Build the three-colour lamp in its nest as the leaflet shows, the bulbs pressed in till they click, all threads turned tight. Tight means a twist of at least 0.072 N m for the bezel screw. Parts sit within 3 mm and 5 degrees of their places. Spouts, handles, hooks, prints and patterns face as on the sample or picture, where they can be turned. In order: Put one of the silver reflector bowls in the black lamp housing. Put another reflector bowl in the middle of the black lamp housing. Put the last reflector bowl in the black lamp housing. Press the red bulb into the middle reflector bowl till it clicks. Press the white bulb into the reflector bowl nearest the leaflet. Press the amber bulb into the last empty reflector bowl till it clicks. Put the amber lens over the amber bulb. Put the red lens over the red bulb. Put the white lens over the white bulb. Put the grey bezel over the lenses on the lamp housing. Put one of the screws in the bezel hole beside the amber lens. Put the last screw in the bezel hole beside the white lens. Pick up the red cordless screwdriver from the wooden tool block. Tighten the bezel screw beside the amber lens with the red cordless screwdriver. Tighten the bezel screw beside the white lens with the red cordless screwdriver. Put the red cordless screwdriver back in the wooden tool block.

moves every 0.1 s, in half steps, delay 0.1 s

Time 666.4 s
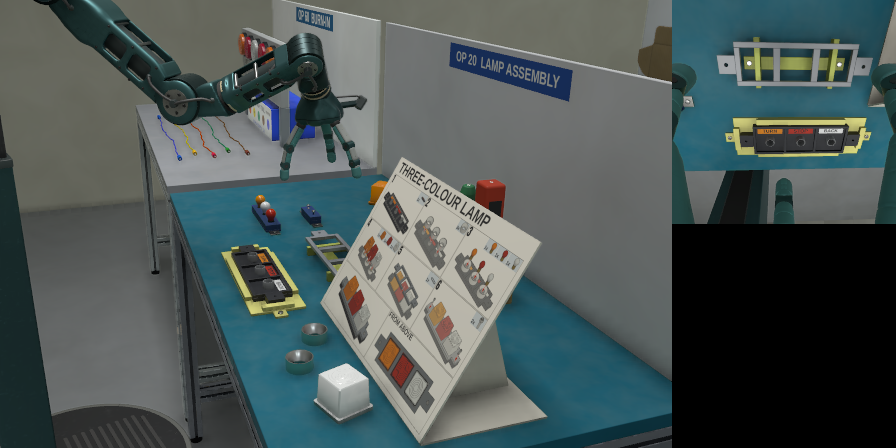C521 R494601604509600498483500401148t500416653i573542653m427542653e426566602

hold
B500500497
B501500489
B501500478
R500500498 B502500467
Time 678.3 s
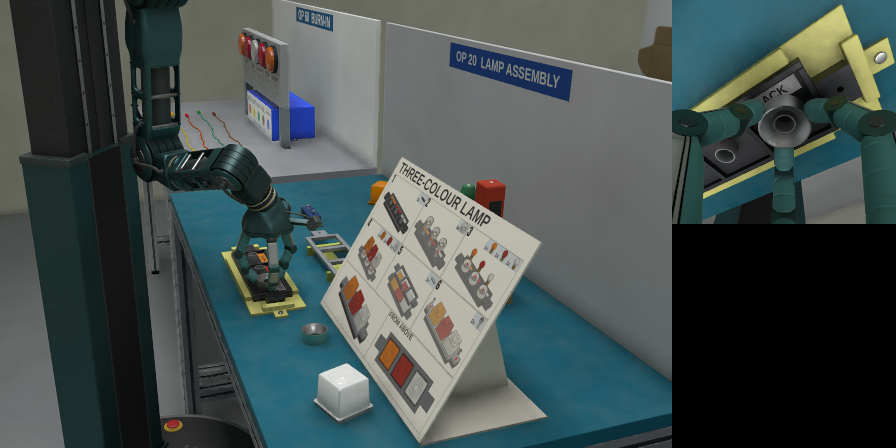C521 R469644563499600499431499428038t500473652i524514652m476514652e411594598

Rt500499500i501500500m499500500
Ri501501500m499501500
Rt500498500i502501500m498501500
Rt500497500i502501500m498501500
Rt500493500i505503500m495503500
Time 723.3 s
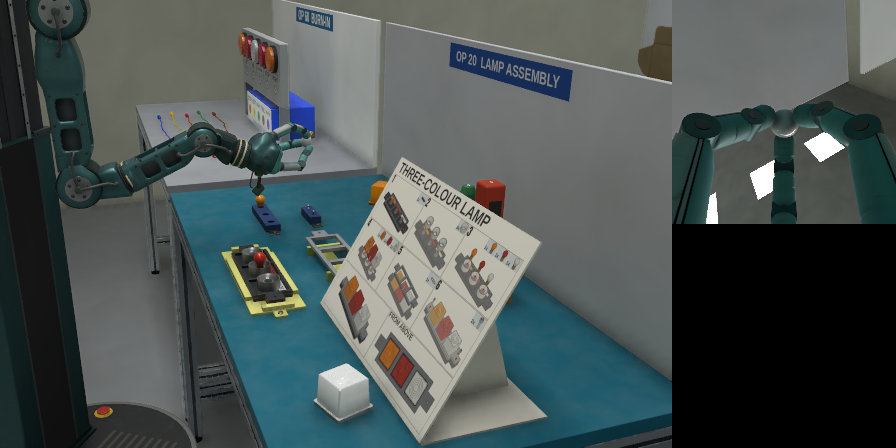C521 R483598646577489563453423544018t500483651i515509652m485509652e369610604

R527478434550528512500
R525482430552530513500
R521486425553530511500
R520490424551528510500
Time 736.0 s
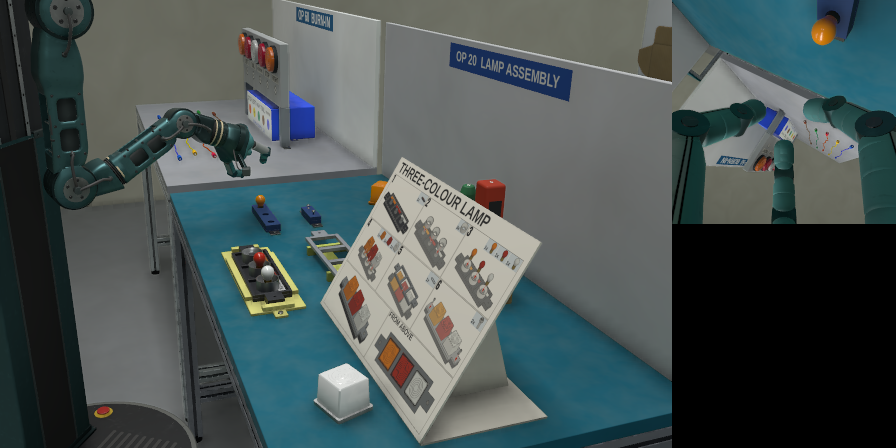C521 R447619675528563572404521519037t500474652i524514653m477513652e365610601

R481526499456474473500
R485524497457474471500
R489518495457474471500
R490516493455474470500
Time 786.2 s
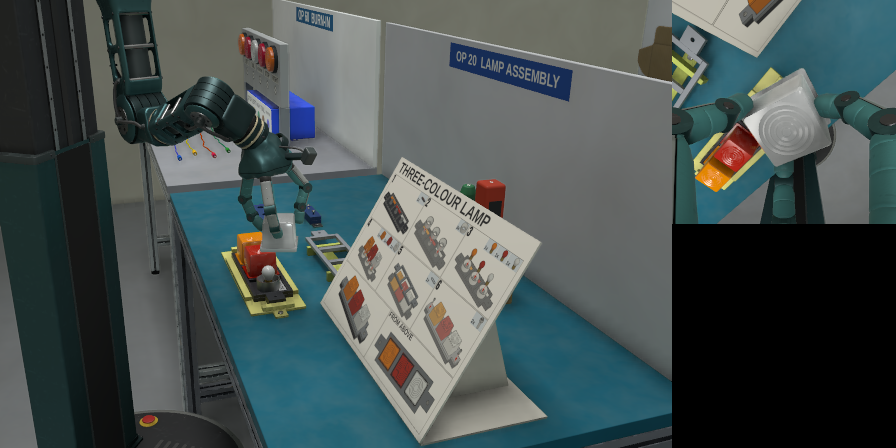C521 R474611550518598500419515443058t500462652i531518652m467519652e406572590

R471556572502466501500i480491493m520486492
R482558545502472501500i480491493m520486492
R492548519502484501500i480491493m520486492
R498532503i480491493m520486492
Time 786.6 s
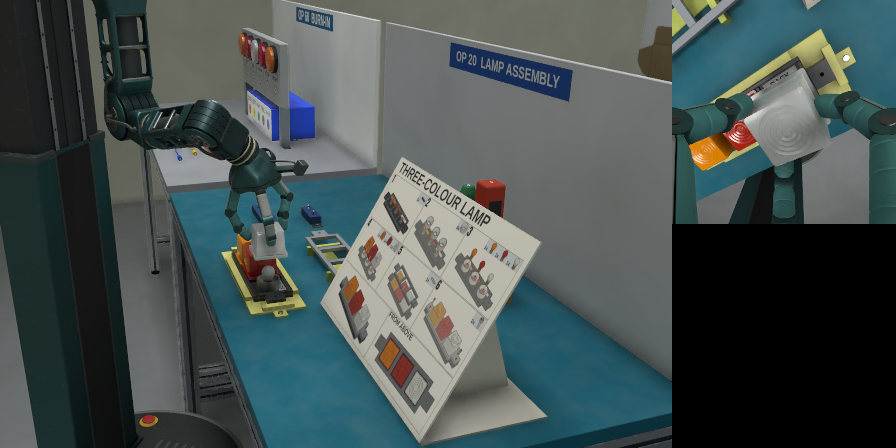C521 R468623564517598505435515425058t500462652i531518652m467519652e401573595

R501516498i480491493m520486492
Ri480491493m520486492
Ri480491493m520486492
Ri480491493m520485492
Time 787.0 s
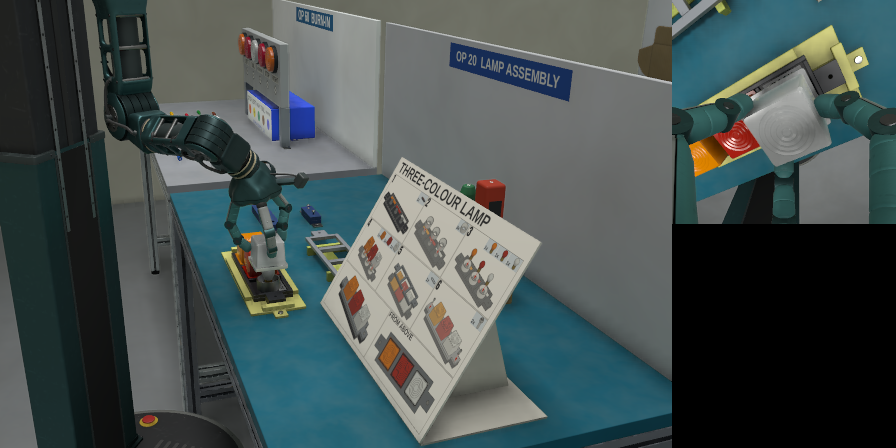C521 R468627564516599505436515425058t500462652i531518652m467519652e401573595

Ri480491493m520485492
Ri480491493m520485492
Ri480491493m520485492
R501498498i480491493m520485492
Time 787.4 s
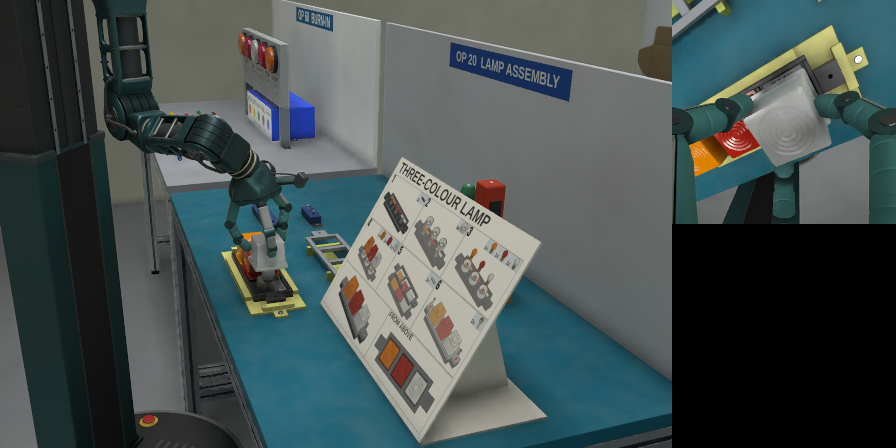C521 R468627564516599505436515425058t500462652i531518652m467519652e401573595

Ri480491493m520485492
Ri480491493m520485492
Ri480491493m520485492
Ri480491493m520485492
R500510500503500502500i480491493m520485492
R500526500506500509500i480491493m520485492
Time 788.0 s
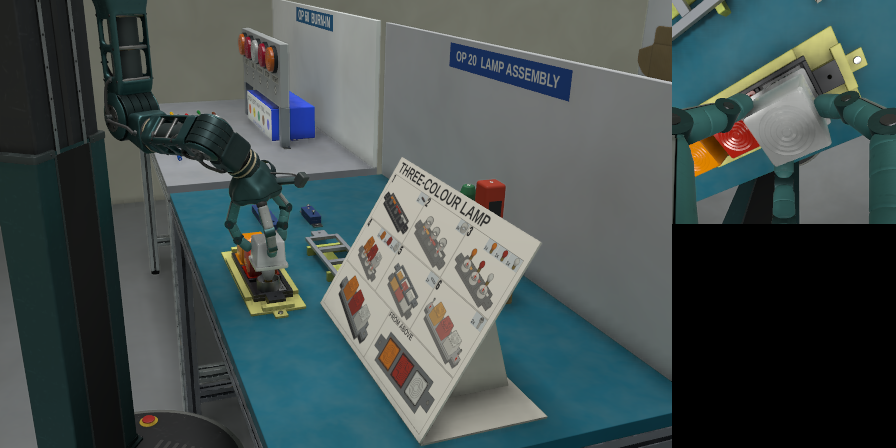C521 R468627564516599506436515425058t500462652i531518652m467519652e402573594

R502536501507500512500i480491493m520485492
R502538501505500511500i480491493m520485492
R501532498503500507500i480491493m520485492
R500524500i480491493m520485491
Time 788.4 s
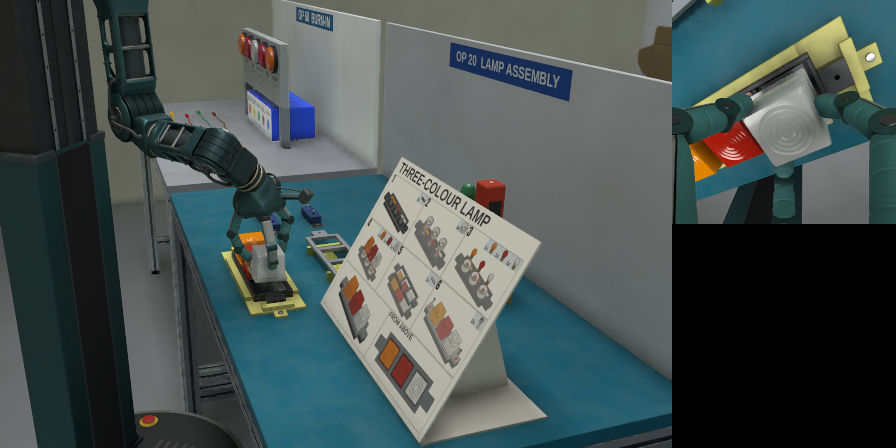C521 R468634564509599510434513426058t500462652i531518652m467519652e405573591

R503514499i480491493m520485491
R507506497i480491493m520485491
R507504497499500497500i480491493m520485491
R500508500497500491500i480491493m520485491
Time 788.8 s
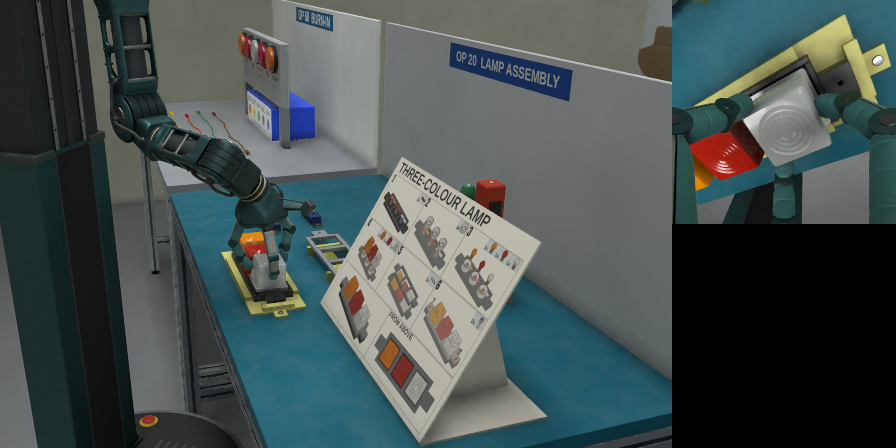C521 R469637563508599510434513426058t500462652i531518652m467519652e406572590

R493508503494500487500i480491493m521484491
R492508504493500488500i480491493m521484491
R492506504496500492500i479491493m521484491
Ri479491493m521484491
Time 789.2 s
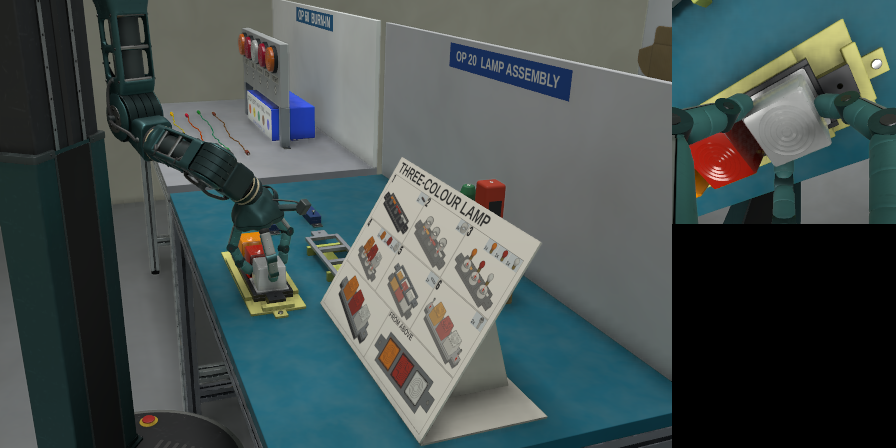C521 R468639564516598506436515425058t500462652i531518652m467519652e402573594

Ri479491493m521484491
Ri479491493m521484491
Ri479491493m521484491
Ri480491493m521484491
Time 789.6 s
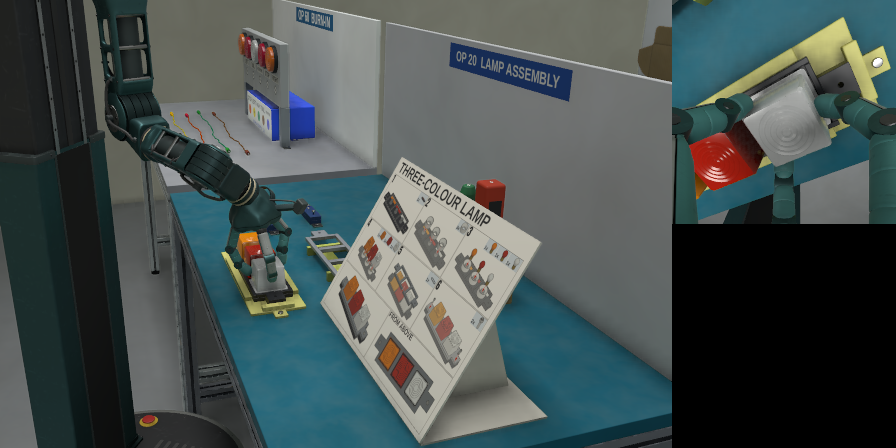C521 R468639564517598506436516425058t500462652i531518652m467519652e402573594

Ri480491493m521484491
R499502502i480491493m521484491
Ri480491493m521484491
Ri480491493m522484491
Ri480491493m522484491
Ri479491493m522484491
Rt500513497i484493495m517487494
Rt500504499i495498499m506496499
Rt500499500i501500500m499500500
Rt500499500
Rt500499500i501501500m499501500
Rt500498500i502501500m498501500
Rt500494500i506504500m495503500
Rt500487500i512507500m489507500
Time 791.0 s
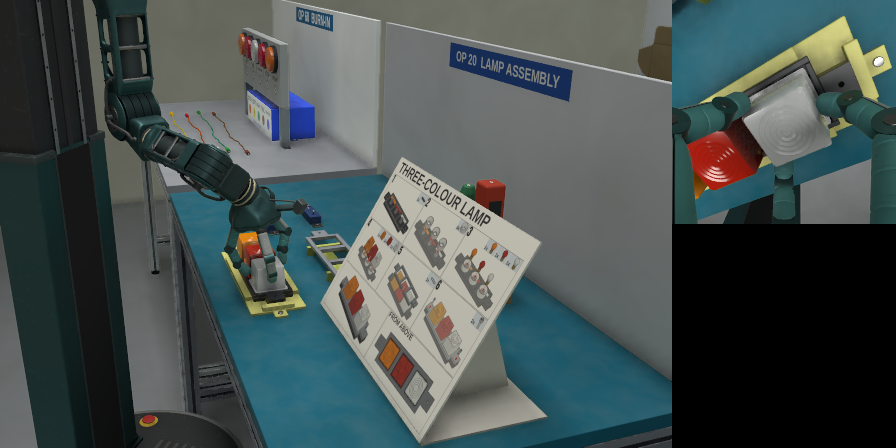C521 R468639564517598506436516425064t500459652i534520652m465520652e402573594

Rt500483500i515509500m486508500
Rt500482500i516509500m484509500
Rt500486500i513508500m487507500
hold
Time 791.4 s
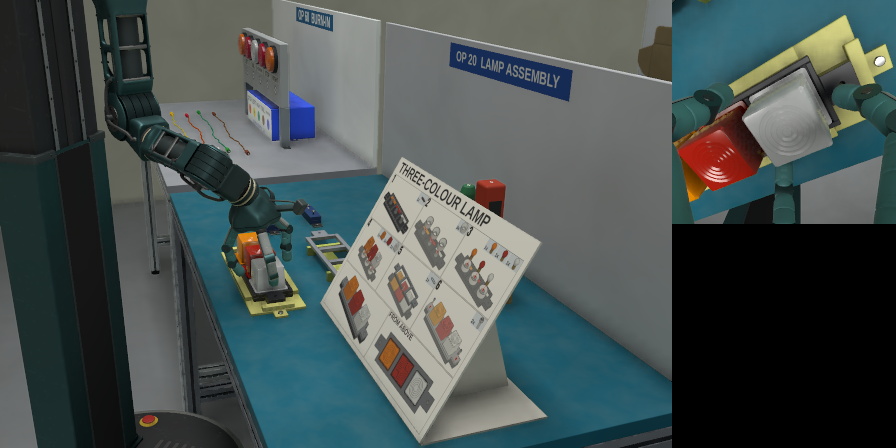C521 R468639564517598506436516425101t500440652i550529652m450529652e402573594

hold
hold
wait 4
R500498500
R500486500
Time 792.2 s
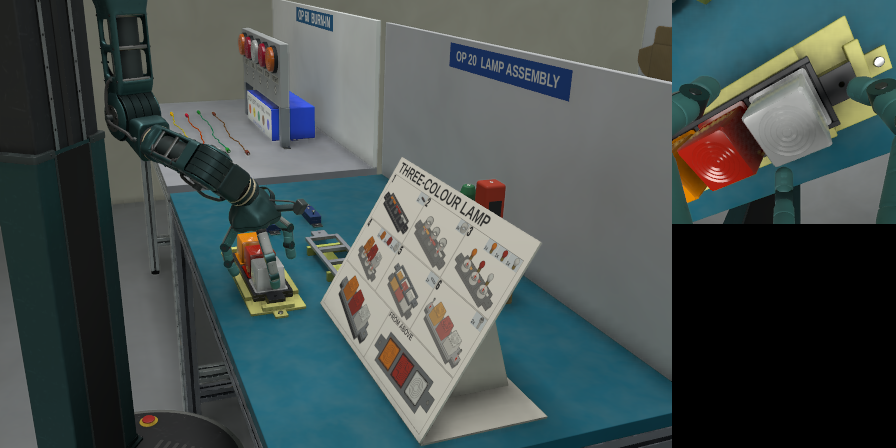C521 R468639564517598506436516425113t500435652i556532652m444532652e402573594

R500472500
R500452500
R504438505500498500500
R523450523498490503500
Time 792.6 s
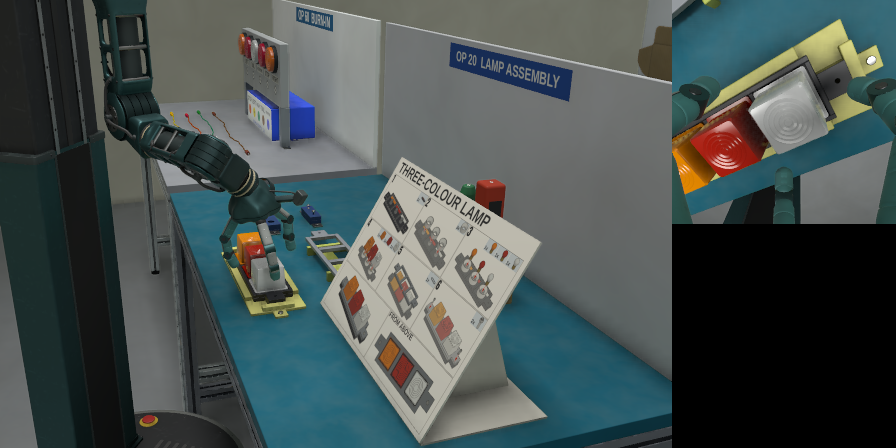C521 R468631564517598506436516425113t500435652i556532652m444532652e401573595

R548474544497480508500
R569488563497474508500
R578496574494470508500
R582500579494468508500
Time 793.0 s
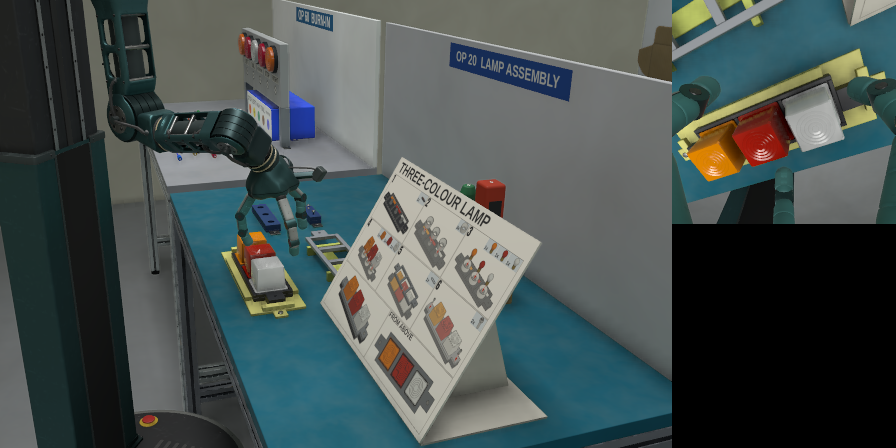C521 R479626575511599505448510415113t500435652i556532652m444532652e409572591

R584504580494468508500
R582508579494468508500
R580514575496468507500
R564520562498474506500
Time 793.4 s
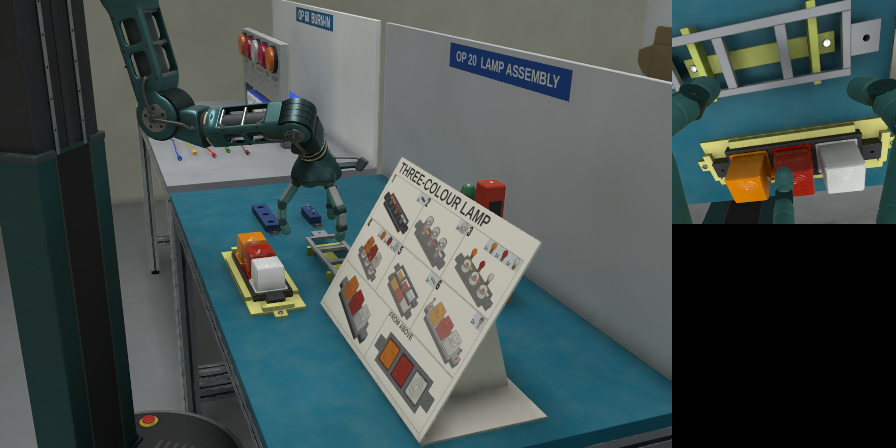C521 R496627592503600502469502405113t500435652i556532652m444532652e428569589

R545526545499480504500
R524528521499490502500
R507524504
R497514498
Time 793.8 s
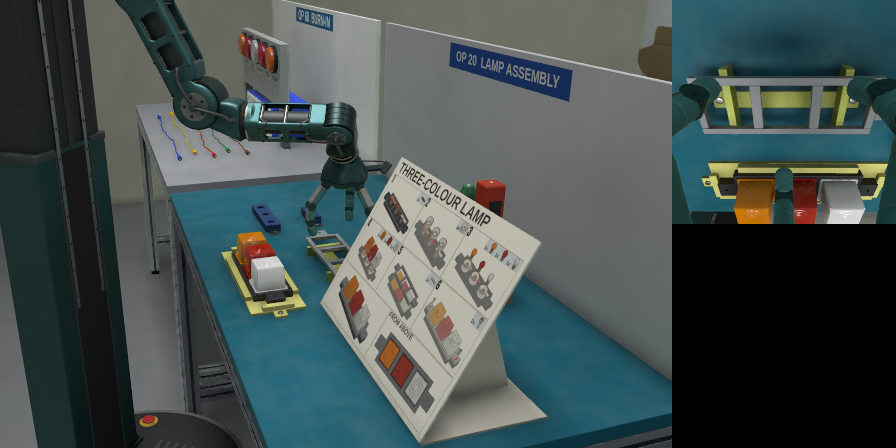C521 R505633600499600500481500402113t500435652i556532652m444532652e437565590

hold
hold
hold
R503522499500498500500
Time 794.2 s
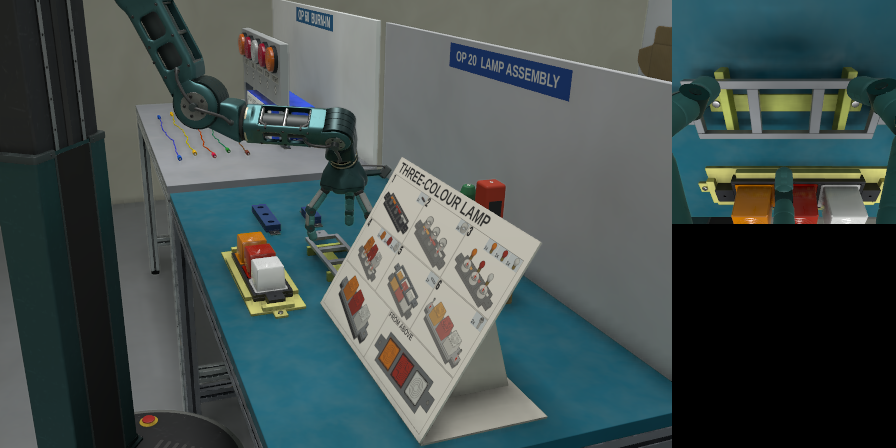C521 R504634600500600500481500402113t500435652i556532652m444532652e436565590

R504542498
R504540498
R503530499
R500524500
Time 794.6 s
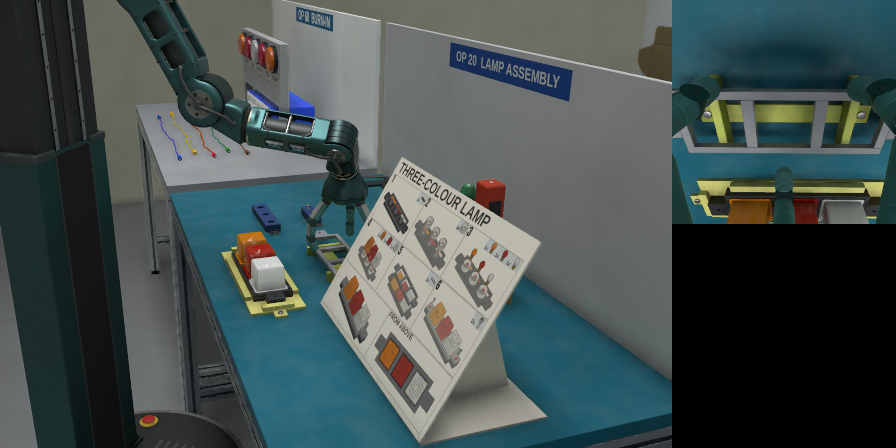C521 R505641599500600500481500402113t500435652i556532652m444532652e440564590

R499518502
R500512500
R500510500
hold
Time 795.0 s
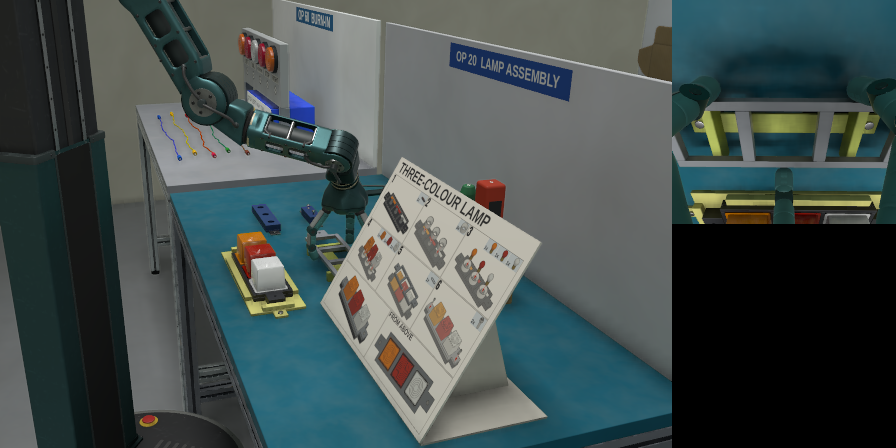C521 R505645600500600500482500402113t500435652i556532652m444532652e441563590

hold
hold
Rt500509500i495497500m505497500
hold
Rt500507500m505497500
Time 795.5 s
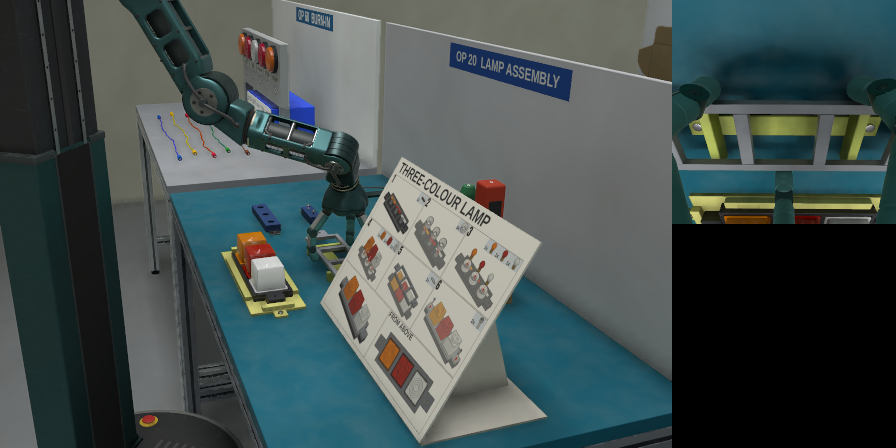C521 R505645600500600500481500402108t500439652i554531652m446531652e441563590

Rt500501500i495497500m501500500
hold
Rt500501500i496498500
Rt500503500i500500501
hold
Rt500503500
Rt500511500i482490498m518490500
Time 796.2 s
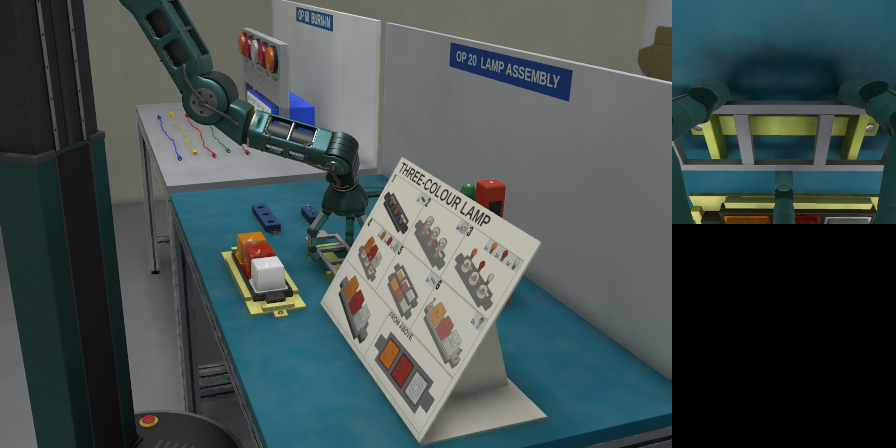C521 R505645600500600500481500402102t500443652i551529653m446531652e441563590

Rt500526497i465480492m536479494
Rt500537492i453473482m549472485
R500490500t500531493i460477485m545474487
R500474500t500521496i470483491m539478492
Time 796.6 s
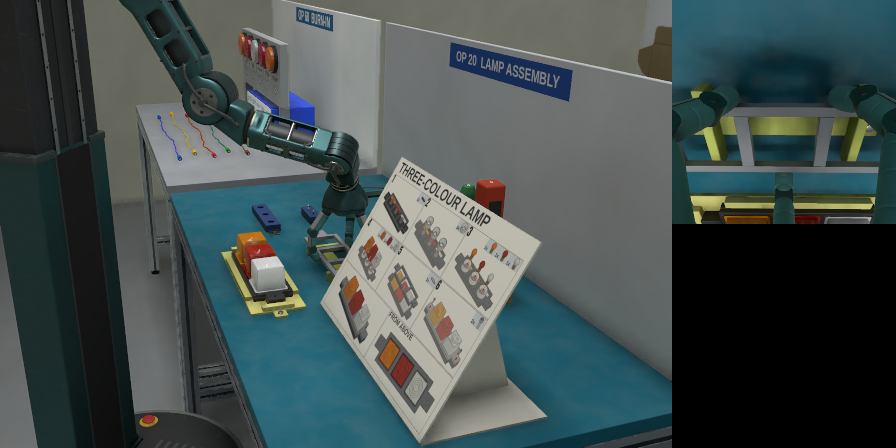C521 R505644600500600500481500402086t500453652i538522651m445532652e441563590

R492460497t500511498i484491496m531482496
R482452491t500503500i493496499m522487499
R462452482t500499500i498499500m516491500
R437454468t500497500i500500501m513493500
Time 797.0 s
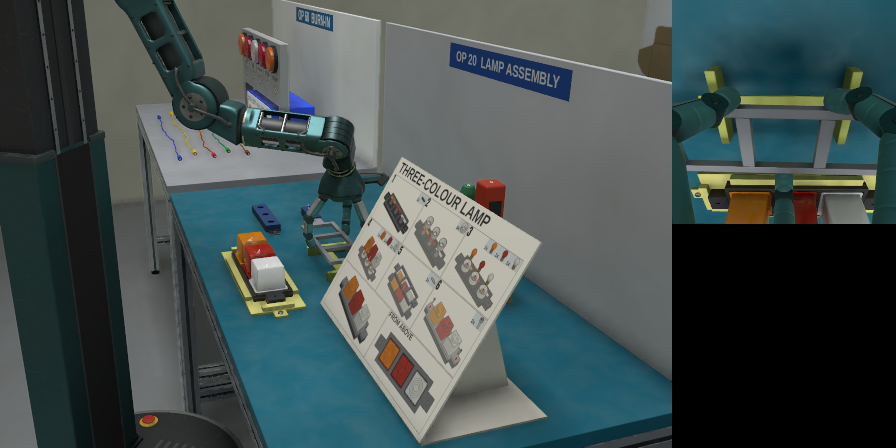C521 R501635598500600501481501402090t500450652i540523652m445532652e433567590

R419462460t500496500i502501500m510494500
R412472455t500496500i503502500m508495500
R408480455t500495500i504502500m507496500
R408486455i504503500m506497500
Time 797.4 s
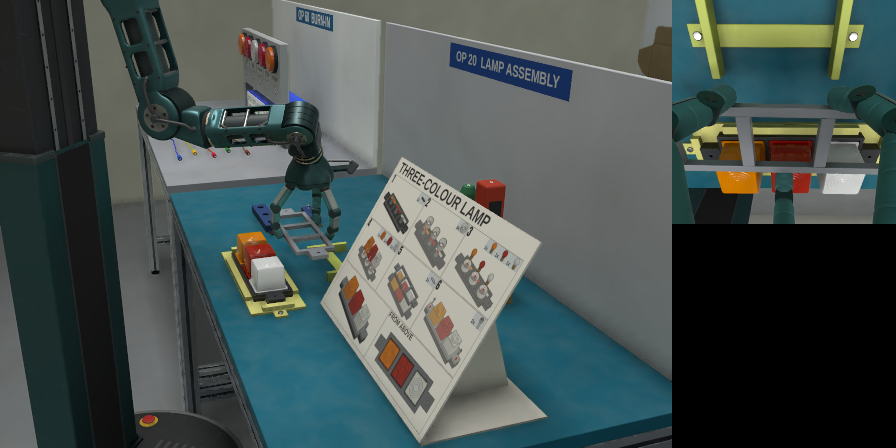C521 R480628587501600501481501402095t500446652i543525652m445532652e416571590

R417496459t500496500i504503500
R431506466
R453516476t500501500i499499500m509495501
R481524489499498502500t500506500i493496500m513492501
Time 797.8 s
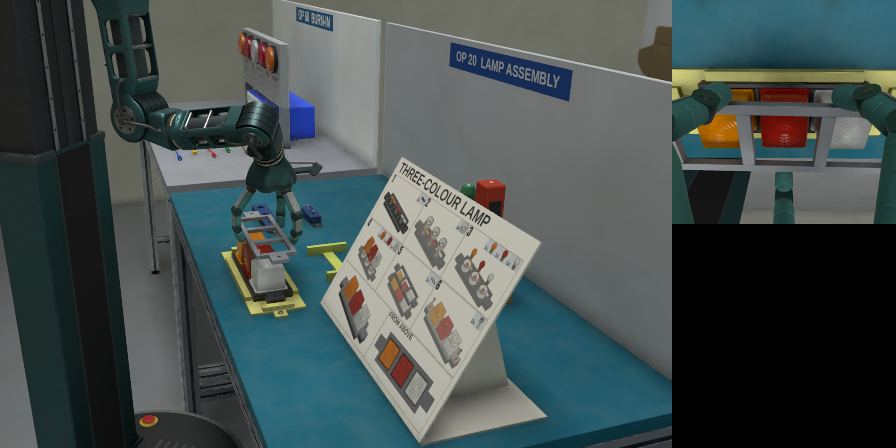C521 R467629581501600501481501402097t500444652i545526652m446531652e405573593

R497522498t500510500i487493499m519489500
R500512500499500502500
Rt500507500i491495499m516491500
Rt500503500i495497500m513493500
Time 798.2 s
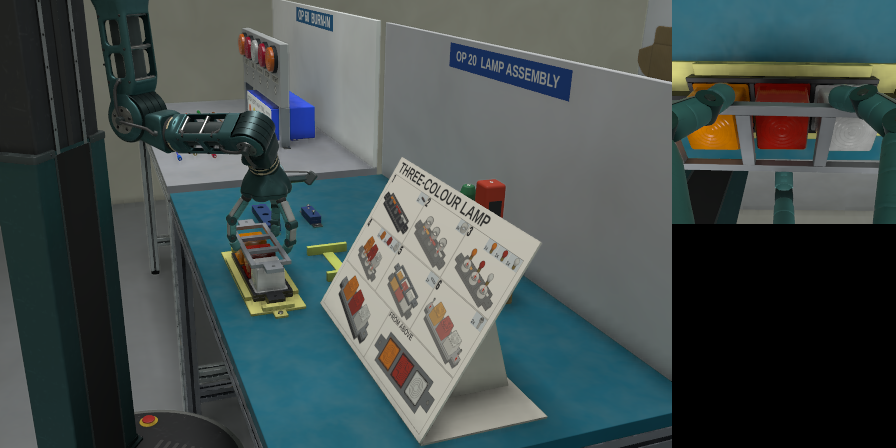C521 R467632581500600500482500402093t500447653i543525652m446531652e405573593

Rt500501500i498499500m510494500
R501502503t500499500i501501500m507496500
R501508506503498499500t500498500m506496500
R501514506t500502500i497498500m510494501
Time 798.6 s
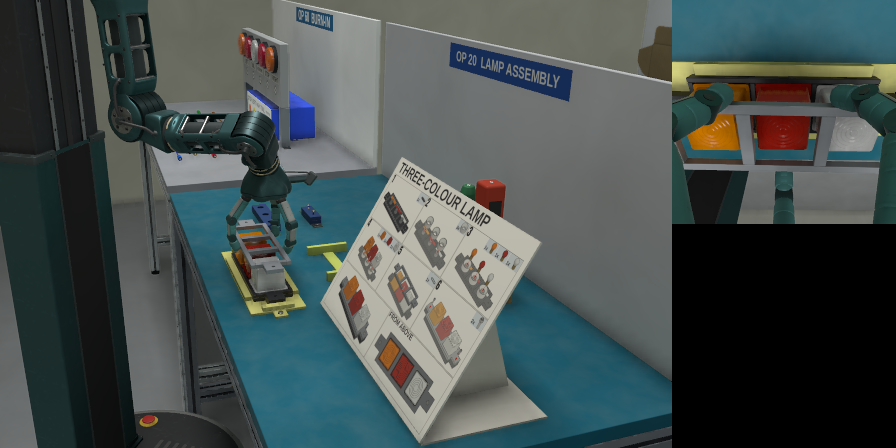C521 R467633581500600501483501402096t500445653i545526653m446531652e405573593

R502520501t500506500i492496499m514492500
R500528500t500510499i487493498m519489499
R500536500
R500538500t500507499i491495499m517490499
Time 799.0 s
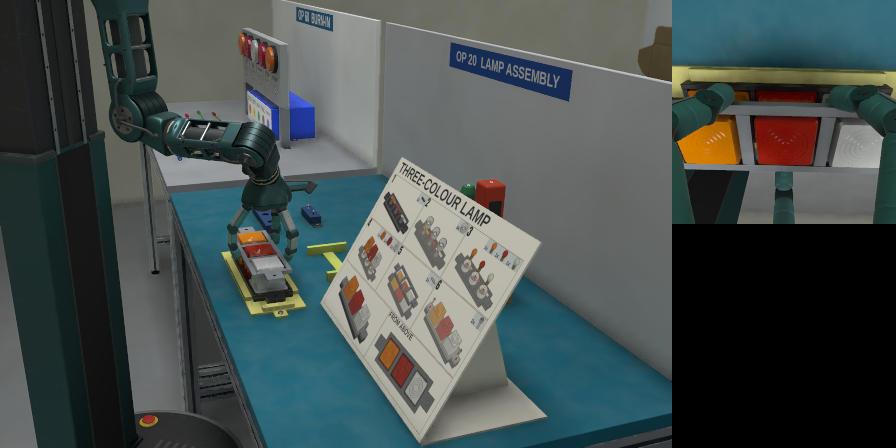C521 R467639582500600501483501402093t500447653i543525652m446531652e406573593

R500532500t500503500i495497500m513492500
R500524500t500501500i498499500m510494500
R500516500t500499500i500500501m508495500
R500508500t500498500i501501500m507496500
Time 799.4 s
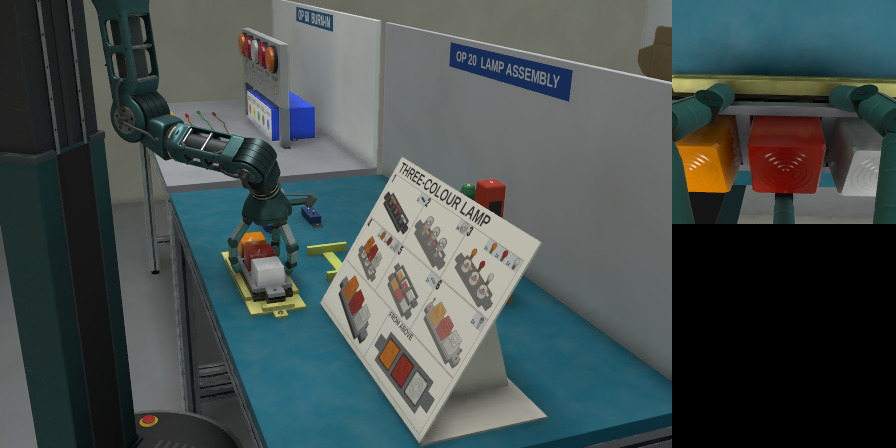C521 R467644582500600501483501401095t500446653i544525653m446531652e406573592

Rt500499500i499500500
R500500500t500504500i495497499m512493500
Rt500508500i490494499m517490500
Rt500509499i489494498m518490499
R500500500t500506499i492495499m516491499
Rt500499500i499500500m510494500
Rt500493500i508505500m502499500
Rt500491500i511506500m500500501
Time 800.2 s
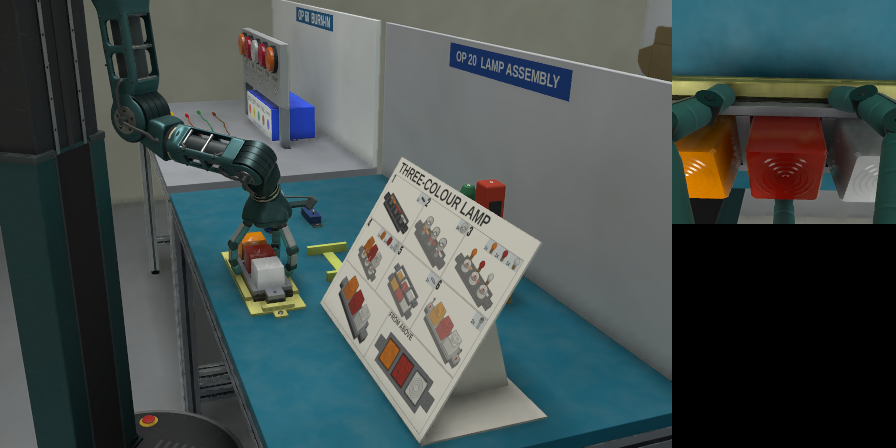C521 R467645582500600501483501401095t500445652i544525652m446531652e406573592

Rt500492500i511507500
Rt500494500i509505500
Rt500498500i503502500
Rt500501500i499500500
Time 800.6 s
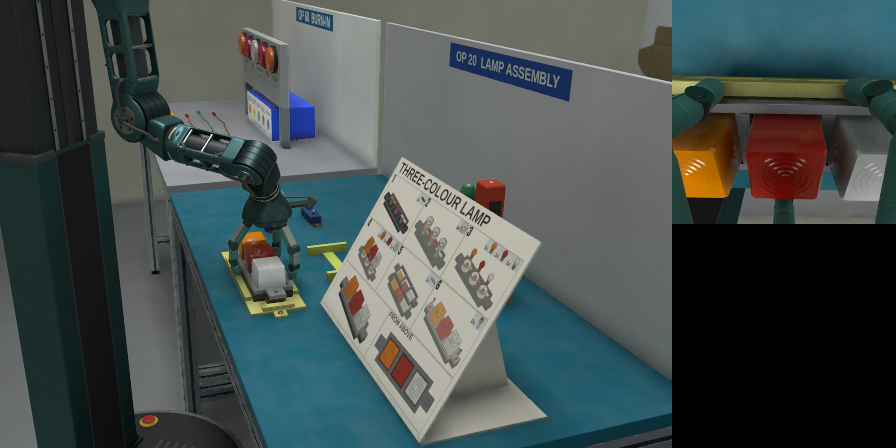C521 R467645582500600501483501401110t500437653i555532653m446531653e406573592

R500492500t500501500
R500474500m500500499
R500450500
R500428500
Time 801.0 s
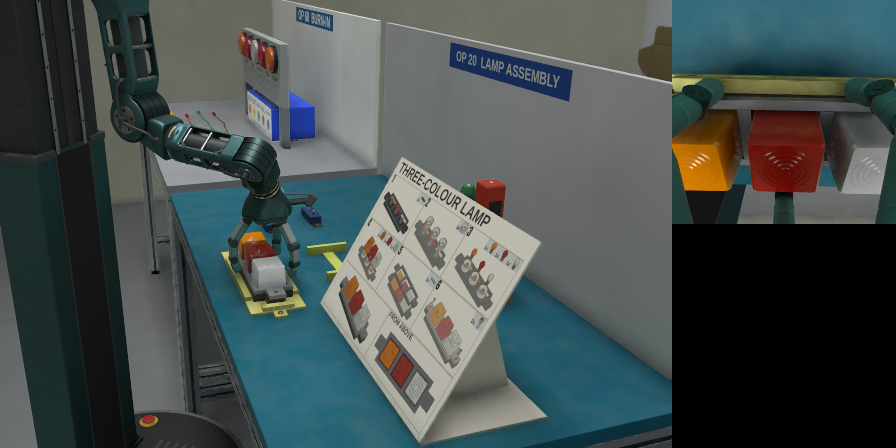C521 R467641582500600501483501401108t500437653i554531653m446531653e405573593

R500434500
R500468500
hold
R500500500
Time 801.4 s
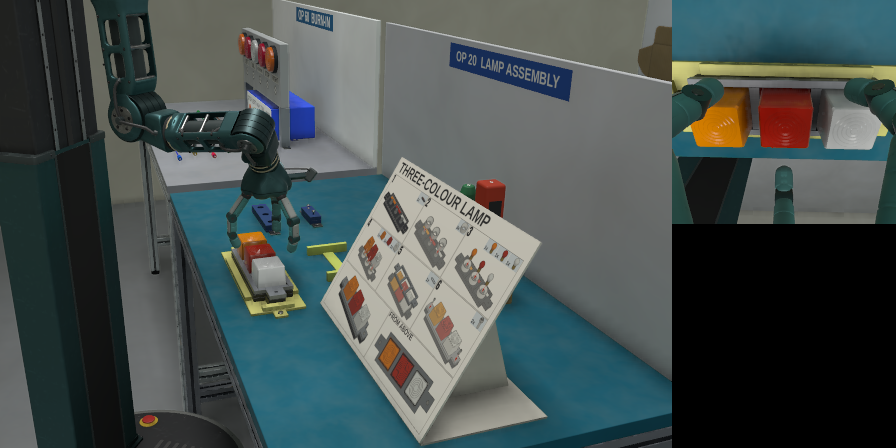C521 R467630581500600501483501401109t500437653i554531653m446531652e405573593

hold
hold
R504482529497496493500t500505500i495497500m506497500
R510466564496494488500t500511500i491495500m510494500
R514470594496494478500t500511500i490494500m511494500
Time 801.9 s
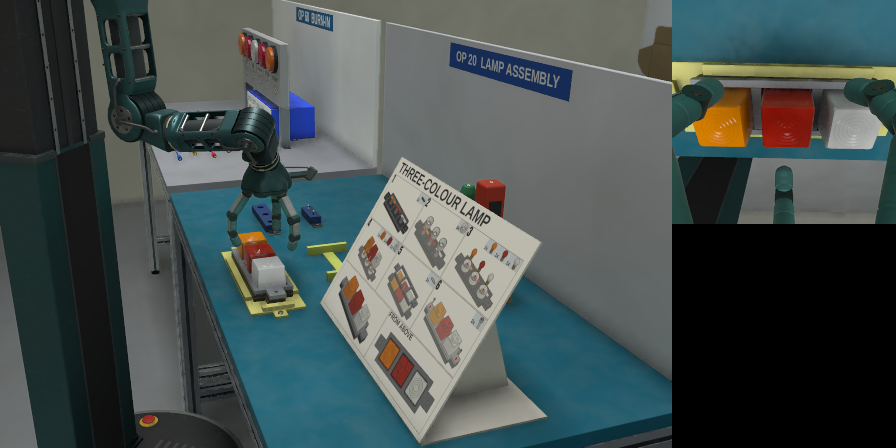C521 R468627588504600500485500401100t500442653i550529653m450529652e402573595

R516484612498492470500t500508500i490494500m511494500
R515492621502490468500t500505500i490494500m511494500
R516496619507490471500t500504500i490494500m511494500
R519502619511490481500t500507500i490494500m510494500
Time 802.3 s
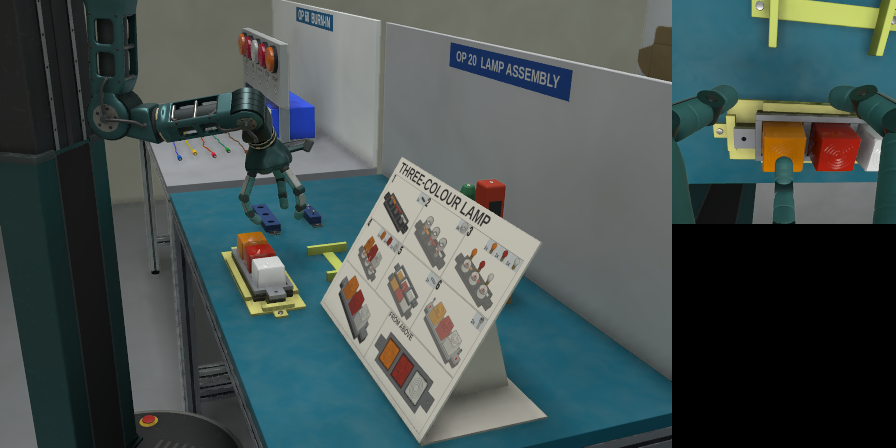C521 R472624610523597500491502400078t500450653i540523653m461523652e390572594

R522506618512490489500t500511500i489494500m510494500
R522508621512490501500t500512500i489494500m510494500
R522510621507490512500t500512500i489494500m510494500
R526510623501490520500t500512500i489494500m510494500
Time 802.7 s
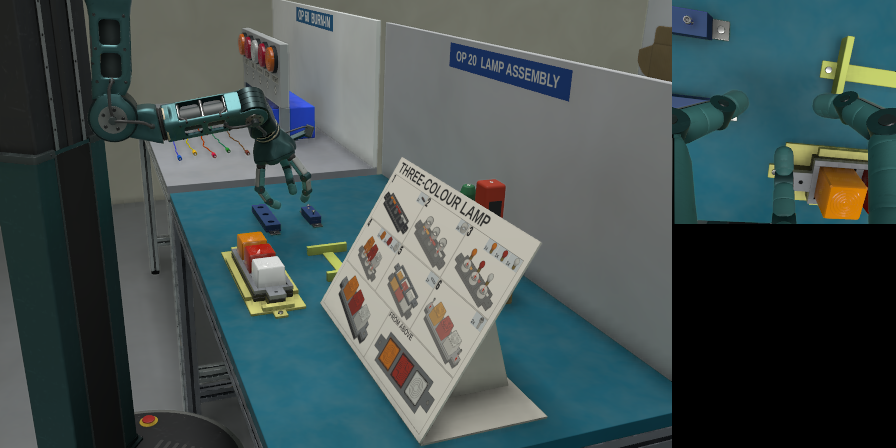C521 R477626639525596509499509400048t500463653i527515653m474515652e400573594

R526512623497490527500t500512500i489494500m510494500
R526514623490490529500t500512500i495497500m506497500
R524516615487490527500t500512500i495497500m504498500
R519518594491492520500t500506500i497498500m503498500
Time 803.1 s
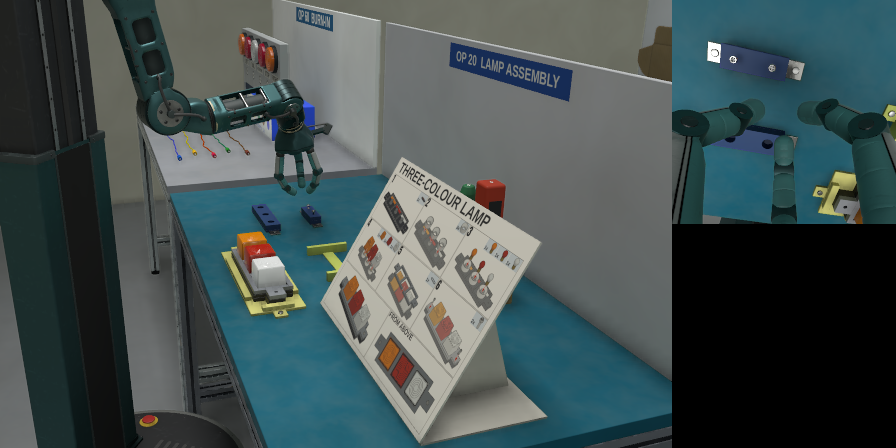C521 R481628662508600504504503400027t500476653i518510653m482510652e424568610

R511520565495496511500t500501500i498499500m501499500
R505524532t500505497i491495496m508495496
R502524508t500502500i499499500m501499500
R499514497t500505498i494497497m505497498
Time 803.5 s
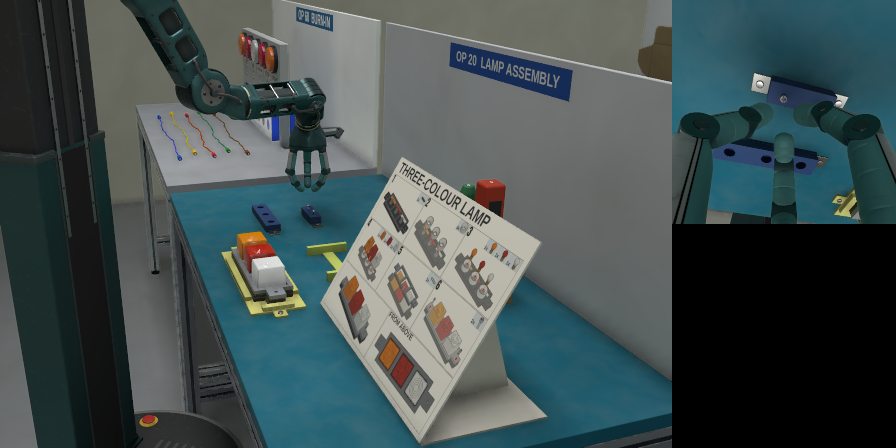C521 R483634675500600499507499400015t500482651i513507651m487508651e432564618

Rt500507497i492495495m508495496
Rt500499501i503501501m498501501
hold
R500504500
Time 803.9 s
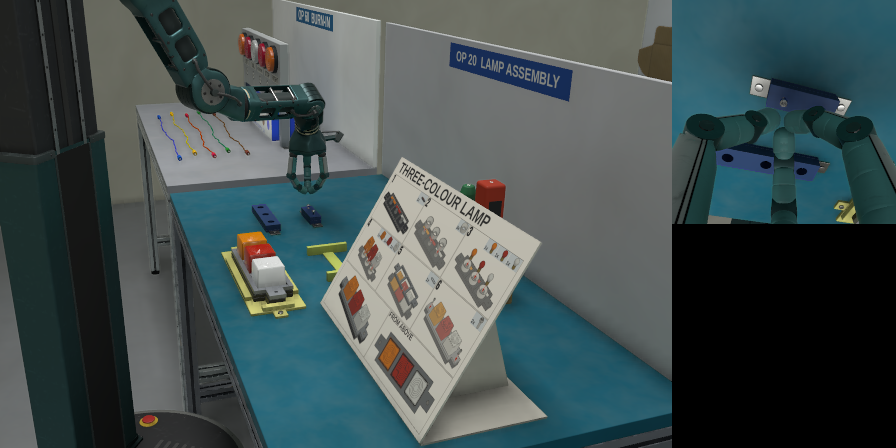C521 R483635674500600500507500400008t500486651i510505650m490506650e432564617

R500520500499498502500
R502534501
R503536499
R501532498
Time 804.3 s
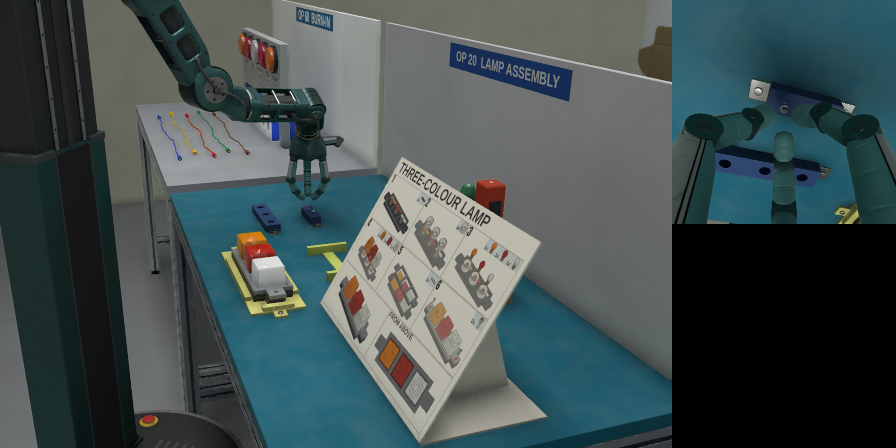C521 R483640674499600500508500400017t500483653i515508652m486508652e435562619

R500522500
R500514500
hold
hold
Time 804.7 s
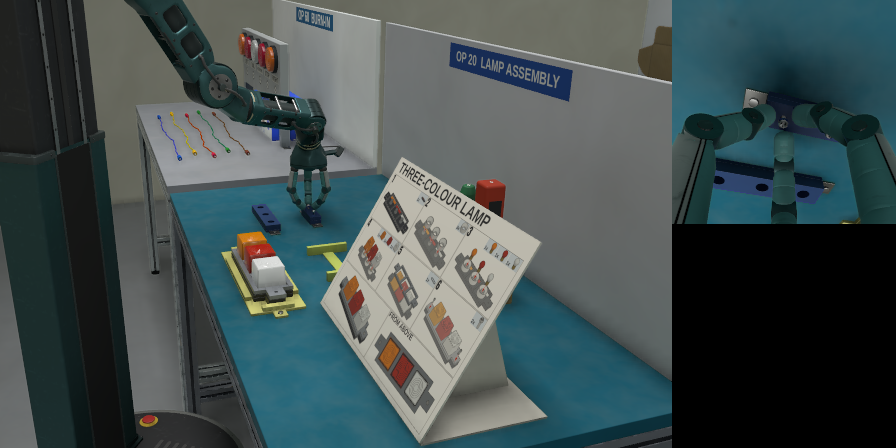C521 R483644674500600500508500400017t500483652i515509652m485508652e436561620

Rt500503500i498499500m502499500
Rt500505500i496498500m504498500
Rt500505500
Rt500505500i496497500m504498500
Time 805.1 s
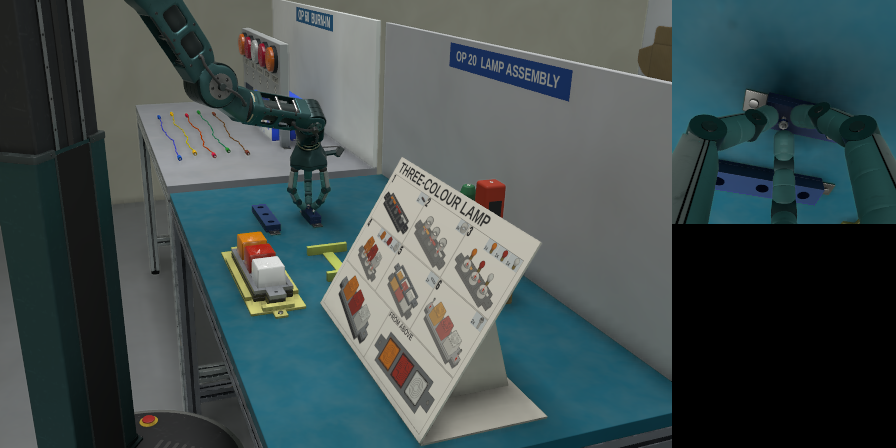C521 R483644674500600500508500400011t500487653i512507652m488507652e436561620

Rt500505500i496497500m504498500
Rt500505500i496497500m504498500
Rt500501499i499499499m501499499
Rt500504498i495497497m505497497
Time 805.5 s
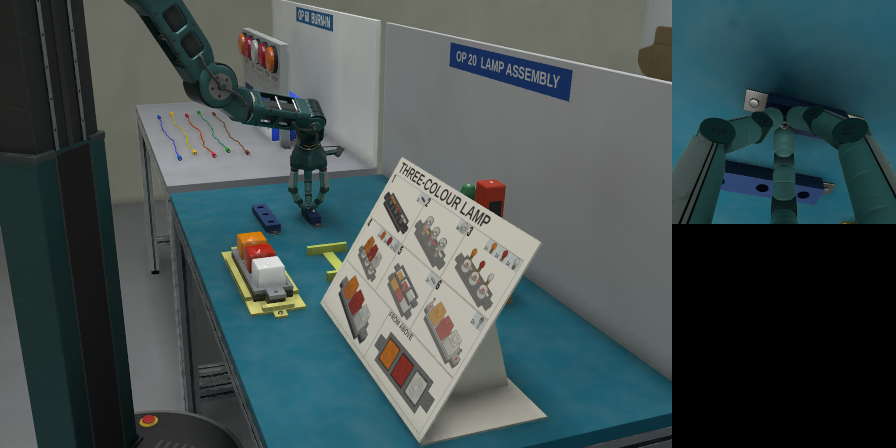C521 R483644674500600500508500400006t500490653i510506653m489506653e436561620

Rt500505497i493496496m507496496
R500498500
R500494500i494497497
R500488500
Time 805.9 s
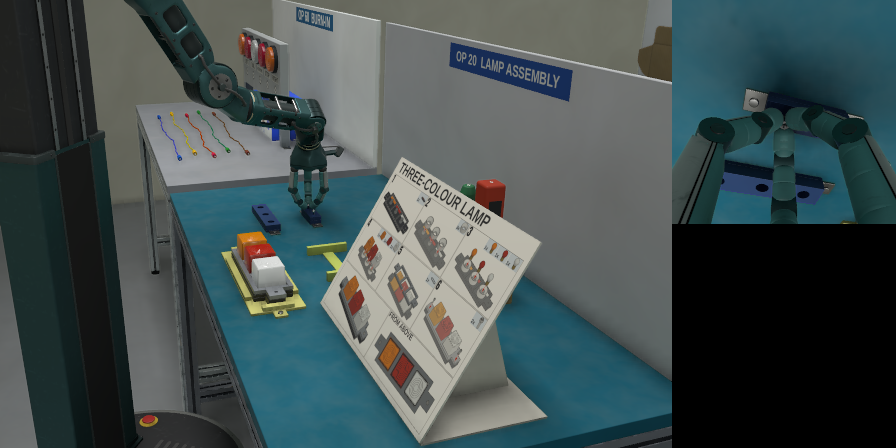C521 R483643674500600500508500400005t500490653i509505652m490506652e436562620

R500482500
R500478500
R499476494
R487472472500496500500
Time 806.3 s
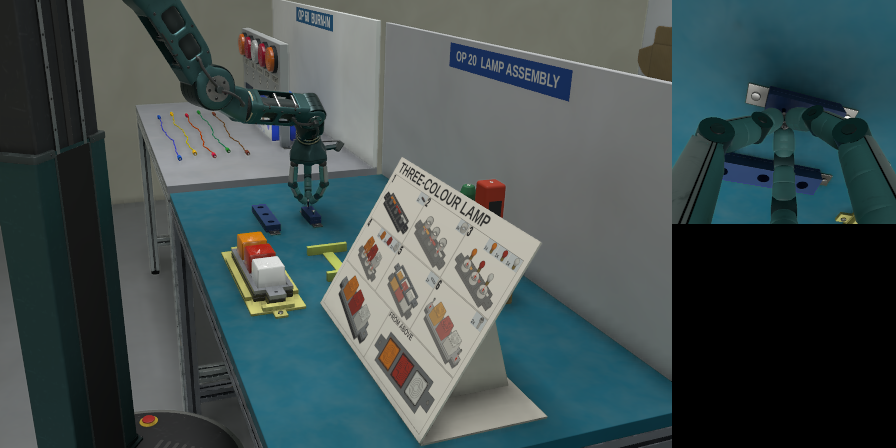C521 R483639674500600500508500400005t500490653i509505652m490506652e434563618

R473468443498492499500
R463474422497492501500
R459482410497490501500
R457488406497488501500
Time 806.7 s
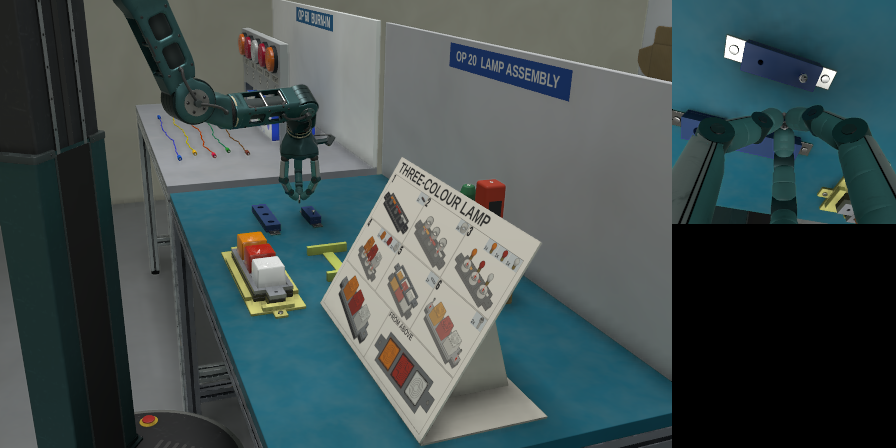C521 R476633659500600499514499401005t500490653i509505652m490506652e422569607

R456490408497490501500
R458494409496490499500
R458496409496490499500
R457498406497490501500
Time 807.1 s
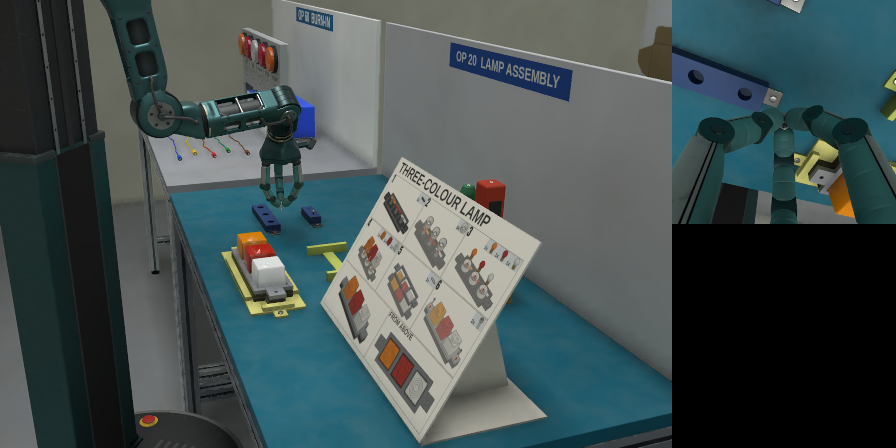C521 R466632638501600497522497402005t500490653i509505652m490506652e409572597

R459500407497490501500
R458502409496488499500
R459504410496488499500
R463508419494490501500
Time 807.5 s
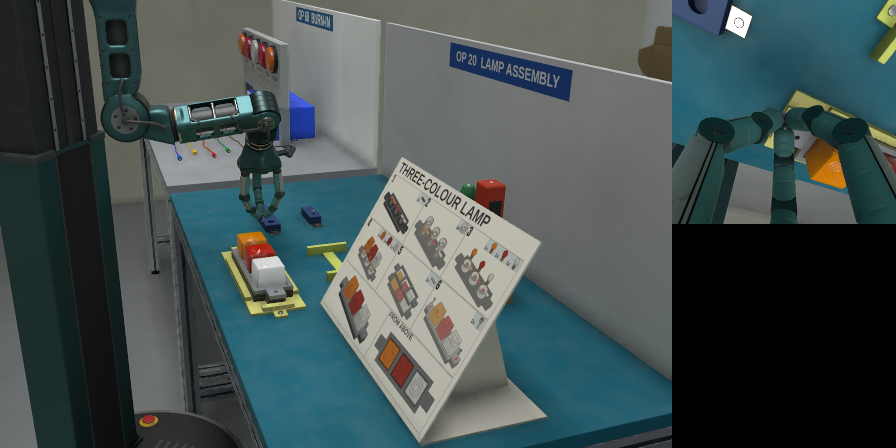C521 R457632618502600496530496405005t500490653i509505652m490506652e396573594

R470514434496492502500
R482522462497496501500
R494524487
R499516497
